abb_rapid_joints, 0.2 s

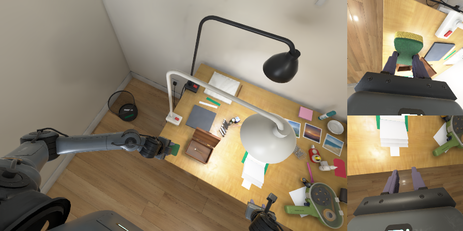R joints -13 66 -43 123 -13 -65 -108, 282 -346 912, 35 -23 -91, 9 -95 28, 35. L joints 7 42 -57 110 -27 -50 7, 328 114 872, 31 -26 -92, 95 11 29, 41. Torso joints 683. Base. Camera 209 27 1710, 32 17 -93, 47 -88 0
T_ROB_R: MoveAbsJ [-12.9,66.2,-43.3,123.3,-13.1,-65.5,-108.1], vmax, fine, tool0;
T_ROB_R: g_MoveTo 35.4;
T_ROB_L: MoveAbsJ [7.1,41.9,-56.7,109.6,-27.1,-50.3,6.6], vmax, fine, tool0;
T_ROB_L: g_MoveTo 41.2;
Set_torso [683.4];
Set_base [0.0,0.0,0.0];

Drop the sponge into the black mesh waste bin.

T_ROB_R: MoveAbsJ [-12.8,66.2,-43.3,123.3,-13.0,-65.6,-108.1], vmax, fine, tool0;
T_ROB_L: MoveAbsJ [5.4,45.3,-58.6,111.7,-19.7,-49.7,2.6], vmax, fine, tool0;
T_ROB_L: g_MoveTo 40.0;
